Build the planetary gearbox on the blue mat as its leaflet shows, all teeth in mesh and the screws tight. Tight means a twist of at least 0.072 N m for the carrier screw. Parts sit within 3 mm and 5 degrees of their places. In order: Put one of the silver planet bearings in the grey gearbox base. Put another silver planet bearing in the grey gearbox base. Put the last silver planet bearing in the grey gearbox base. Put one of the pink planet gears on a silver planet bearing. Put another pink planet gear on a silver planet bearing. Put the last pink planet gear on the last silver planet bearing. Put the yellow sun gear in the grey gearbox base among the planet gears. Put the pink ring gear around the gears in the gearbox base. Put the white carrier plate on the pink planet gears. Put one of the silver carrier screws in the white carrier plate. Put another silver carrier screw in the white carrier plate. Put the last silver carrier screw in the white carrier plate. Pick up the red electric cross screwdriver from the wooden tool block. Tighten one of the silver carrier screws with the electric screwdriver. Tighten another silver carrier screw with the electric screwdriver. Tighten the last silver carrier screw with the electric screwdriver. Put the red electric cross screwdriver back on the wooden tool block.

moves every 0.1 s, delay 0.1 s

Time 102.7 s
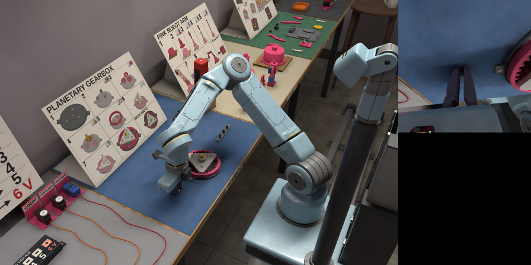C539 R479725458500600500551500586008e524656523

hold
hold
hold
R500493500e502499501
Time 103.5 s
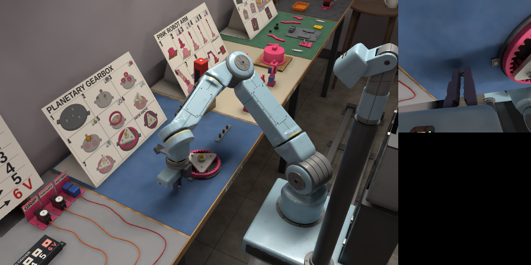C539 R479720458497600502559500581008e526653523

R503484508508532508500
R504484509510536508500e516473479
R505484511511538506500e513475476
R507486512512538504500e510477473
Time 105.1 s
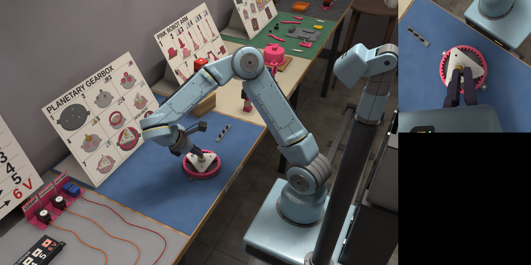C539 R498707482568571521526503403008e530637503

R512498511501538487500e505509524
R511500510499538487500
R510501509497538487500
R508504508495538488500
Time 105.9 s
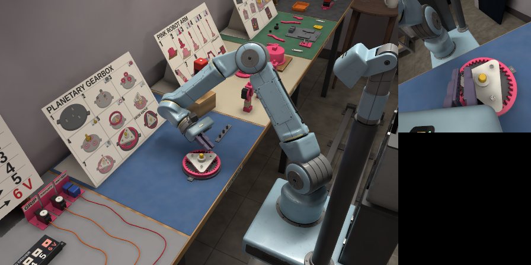C539 R506710489562538431424505435008e539642521

R500505501497513498500
R500502501498507499500
R500501501
R500501500
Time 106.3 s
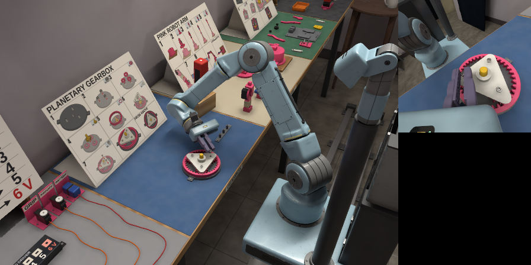C539 R505712489549533419414505450008e542642523

hold
hold
hold
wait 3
R500505500
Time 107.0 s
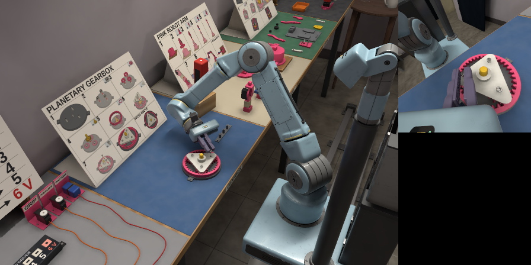C539 R505712489549533420414505449008e542642524

R501510499500501501500
R501509499
R500506500
R500505501
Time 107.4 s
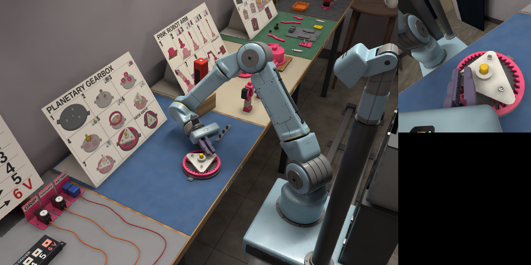C539 R506715489548533419414504450008e541643524

R500504500
hold
hold
hold
R501501501500499500510
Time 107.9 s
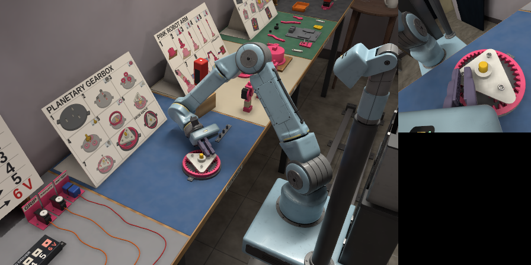C539 R505716489548533419413504450008e540644525

R501501501500499500507
hold
hold
R500499501
R498495503
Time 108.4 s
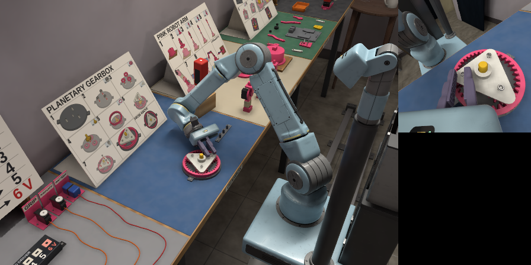C539 R505716489549533419414504450015e540644525

R497487507502500501500
R496477513506499503500
R497466518510497506500
R497456522514495510500
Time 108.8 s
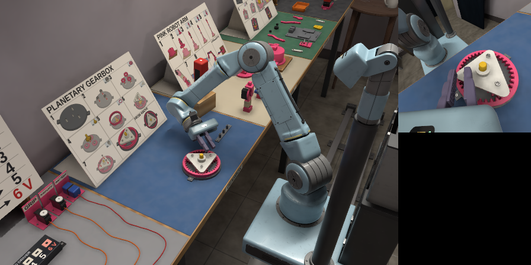C539 R504711492549538421414505449015e543641523

R497451525516494512540e526477481
R497448526516494512540
R496448527516494512540
R496448527516494513535
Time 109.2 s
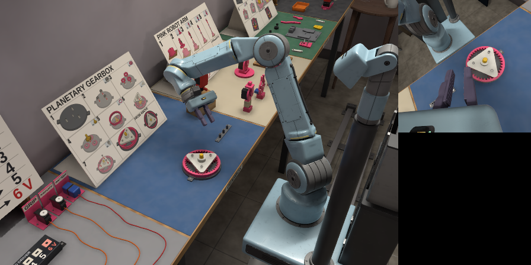C539 R503690503546562436418503443025e553631515

R495452532516494513500
R494456539517494515500
R492467548517494516500
R492481556516494515500
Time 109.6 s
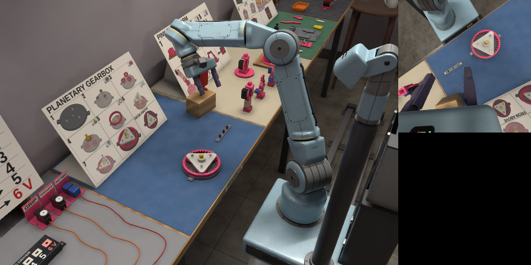C539 R501669518535584459422502437060e559627509

R490493563516494515500
R490499564515494515500
R491501562514494515500e504509521
R491502557513495514500e505510521
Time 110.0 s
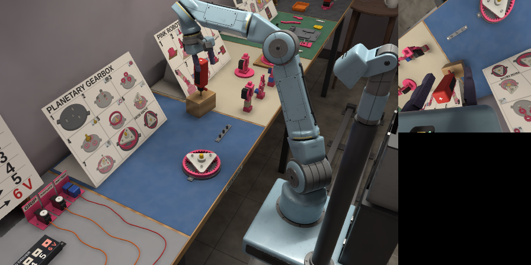C539 R497663543518597483428501431060e558629513

R493502545510496512500
R494502529507498508500
R496501516504499504500
R498501508
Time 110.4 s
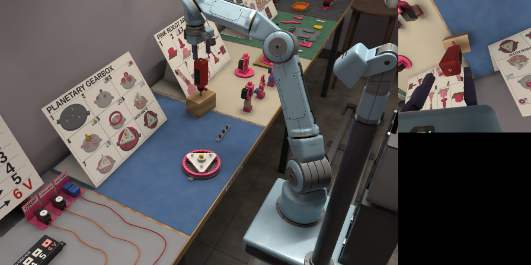C539 R495664562502600498432500426060e560633520

hold
R500500501500500501500
R499501500
hold
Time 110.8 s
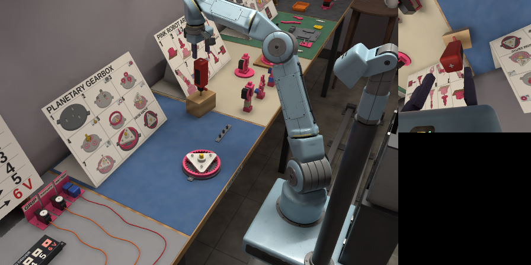C539 R494664564500600500433500426060e560633521

hold
hold
R501505502500499500500
R502512503
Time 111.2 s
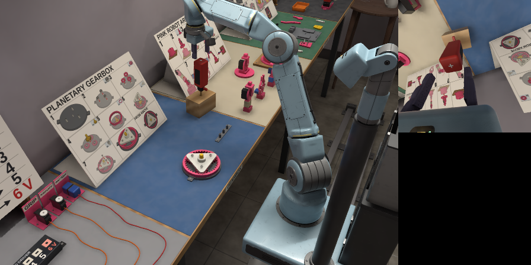C539 R494664564500600500433500426060e560633521

R502521503501499500500
R501528502
R501530501
R501528501e508504508
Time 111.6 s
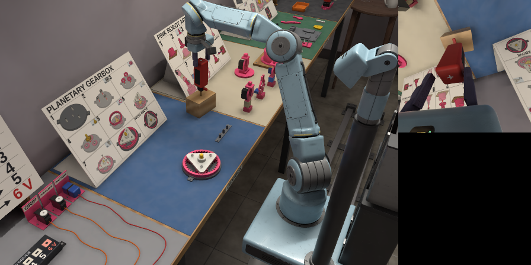C539 R495674565500600500434500425060e563633522

R501521501
R501515501
R501507500
R500502500
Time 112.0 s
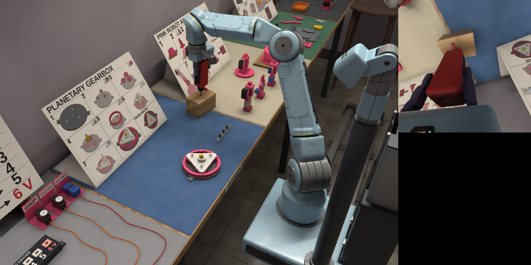C539 R495683566500600501434500425060e566634525

hold
R500500500500500500460
R500500500500500500460
R500500500500500500460
R500500500500500500460
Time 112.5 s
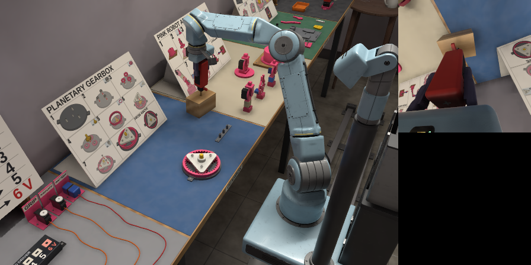C539 R495683566500600500434500425046e566635525

R500500500500500500490
R500500500500500500490
R500500500499500500490
hold
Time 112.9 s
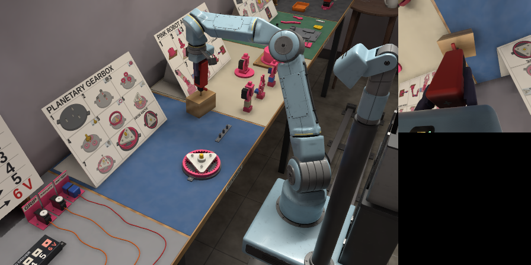C539 R495683566500600501434500425042e566634525

hold
R500500499500500500500
hold
R500500500
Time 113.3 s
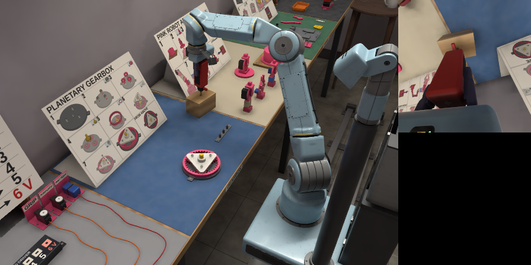C539 R495683566500600500434500425042e566635525

hold
hold
R500493500
R500484500
R500472499
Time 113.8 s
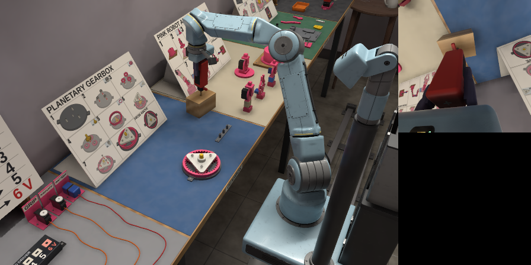C539 R495682566500600500434500425042e566635525

R500463499
R500459499
R500462497
R501474490
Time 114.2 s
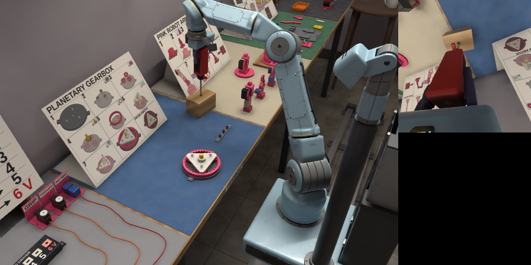C539 R495667566500600500434500425042e562633522

R502485480
R504493466e516485482
R505497453
R507499445
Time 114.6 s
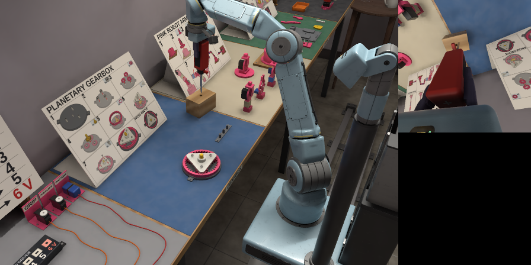C539 R496660557500600500434500425042e563629516

R506499441
R507498440
R507499439
R507499439
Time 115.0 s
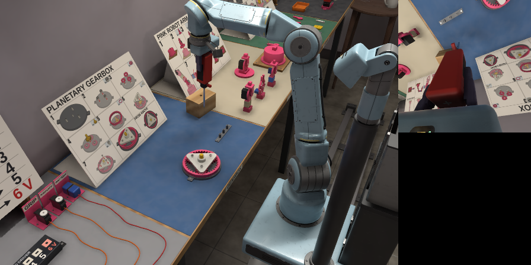C539 R498660532499600500434500425042e572620497

R506499440
R506502440500499499500
R506508443
R505517450e500502439
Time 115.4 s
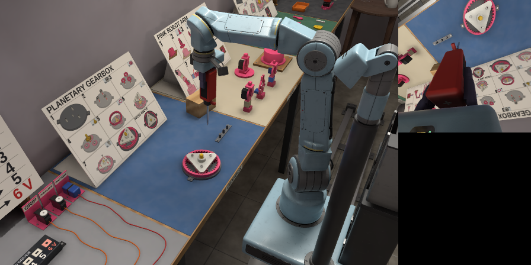C539 R501660505500600500434500425042e575615471

R504524460
R503521476
R502513488
R501506495
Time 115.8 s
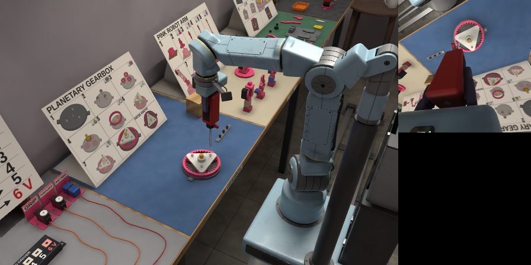C539 R502669488500600500434500425042e575616450

R500502498
R500500499
hold
hold
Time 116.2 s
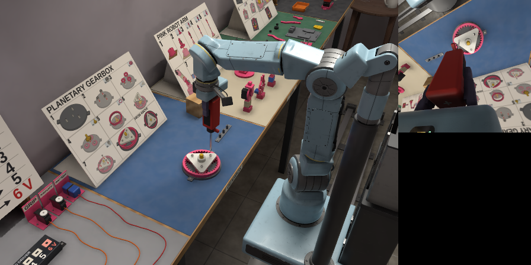C539 R502672486500600500434500425042e575616449

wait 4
R500503502
R500507503
R500507502499500500500
R500506501
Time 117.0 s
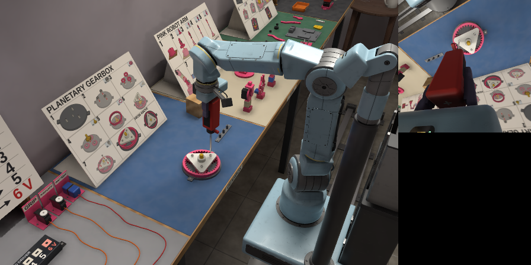C539 R502673487500600500434500425042e575616450

R500505501
R500504501
R500503500
R500504500
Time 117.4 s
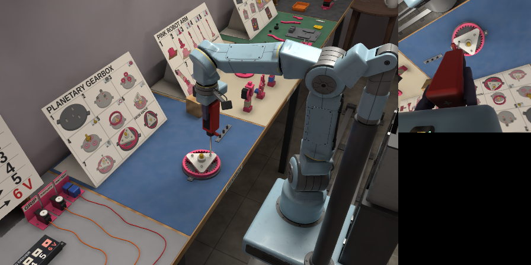C539 R502676487500600499434499425042e575616451

hold
hold
hold
hold
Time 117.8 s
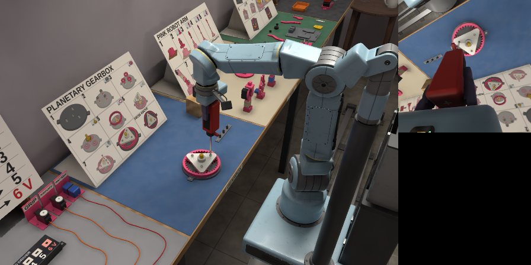C539 R502676487500600499434499425042e575616451

R500505500
R500507500
hold
R500507501
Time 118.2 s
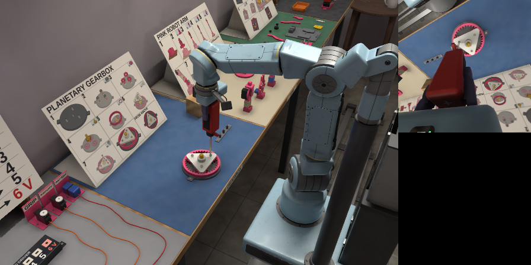C539 R502676487500600499434499425042e575615451

hold
hold
hold
R500507500
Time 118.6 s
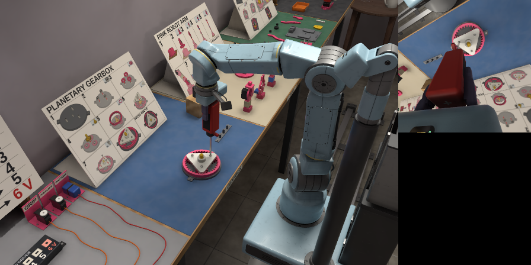C539 R502676487500600499434499425042e575615452

hold
R500507501
R501507501
hold
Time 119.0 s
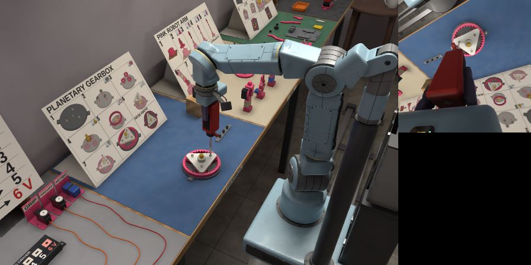C539 R502676487500600499434499425042e575615452

R500507500
hold
R500507501
hold
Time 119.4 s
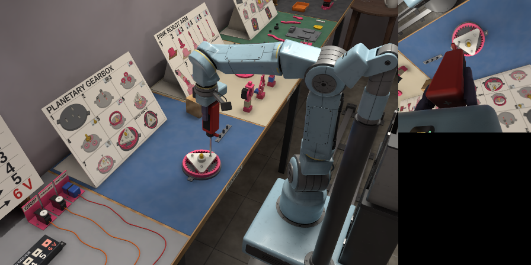C539 R502677487500600499434499425042e575615452

hold
R500507500
hold
hold
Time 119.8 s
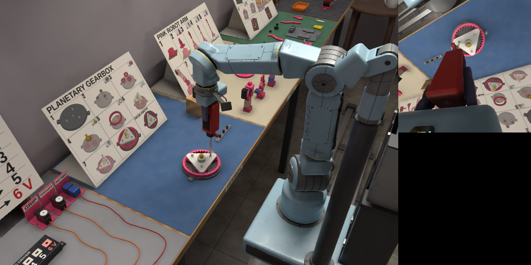C539 R502677487500600499434499425042e575615452

R501507501
hold
hold
R500508500
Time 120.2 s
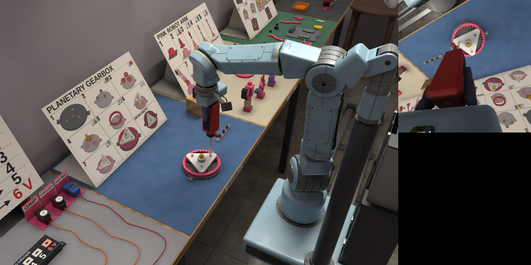C539 R502677487500600499435499424042e575615452

hold
hold
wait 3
R500503501
R500499501
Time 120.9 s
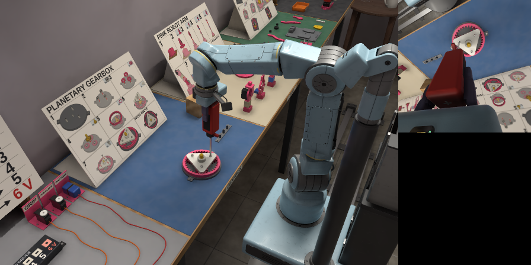C539 R502677487500600499435499424042e575615452

R500492501
R499486500
R493482500
R487481500e496497518
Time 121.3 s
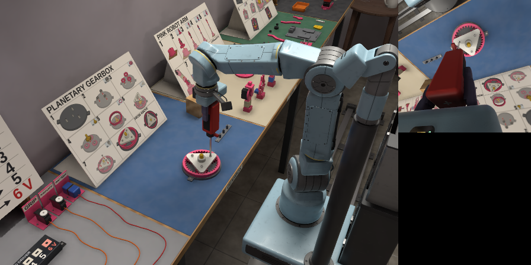C539 R502677487500600498435499424042e575616452

R482481501e496496529
R483495500
R484499500499500500500
R485499500
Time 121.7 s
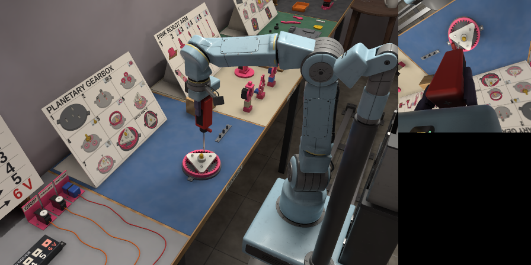C539 R496672488500600499434500425042e574614465

R484501501
R483502499
R485503500
R493505500
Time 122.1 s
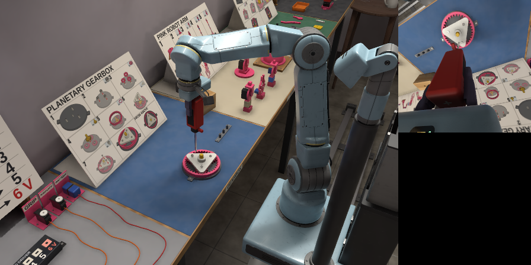C539 R490672488500600499434499425042e570617487

R499504499
R501502500
hold
hold
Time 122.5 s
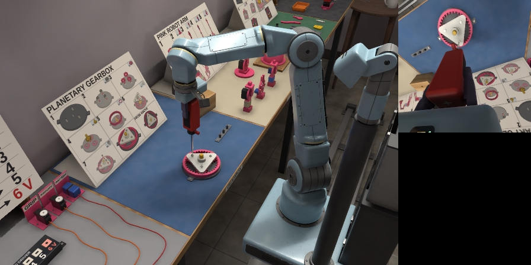C539 R487674488500600498434499425042e568618489

R500501500
R500503500
R500504500
R500504500
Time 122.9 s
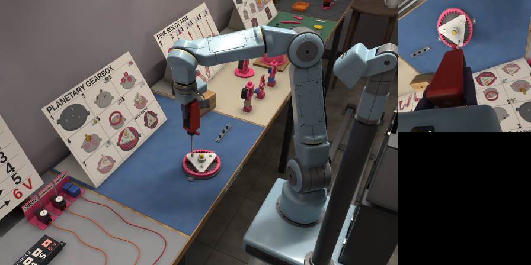C539 R487675488500600498434499425042e568618490

R500503500
R500503500
hold
hold
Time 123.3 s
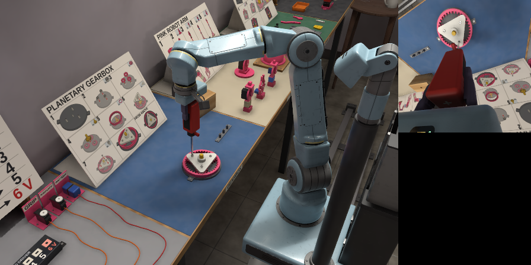C539 R486676487500600499434499425042e568618490

R501503501
hold
hold
hold
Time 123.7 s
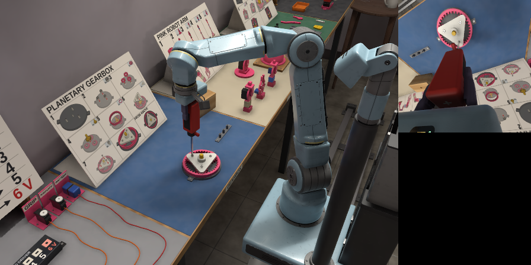C539 R487676487500600498434499425042e568618490

hold
hold
hold
R500505501
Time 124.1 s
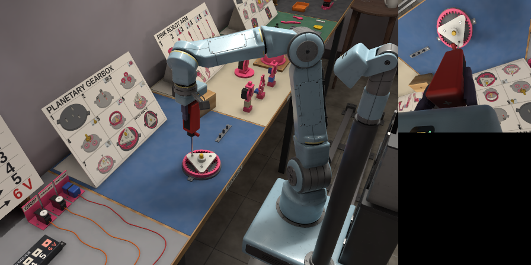C539 R487676487500600498434499425042e568618490

R500506501
R500507501e499502505
hold
hold
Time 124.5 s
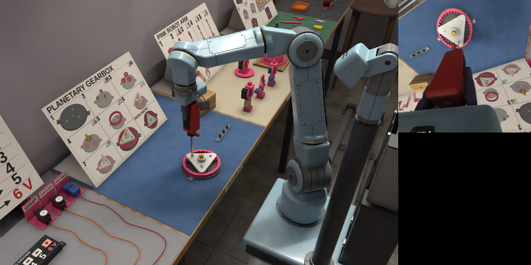C539 R486676487500600499434499425042e568618490

hold
R500507501
hold
hold
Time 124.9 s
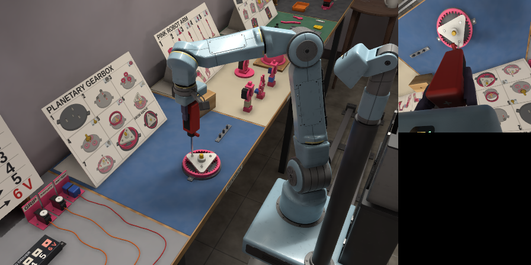C539 R486676487500600499434499425042e568618491

R500507501
hold
hold
R501507501
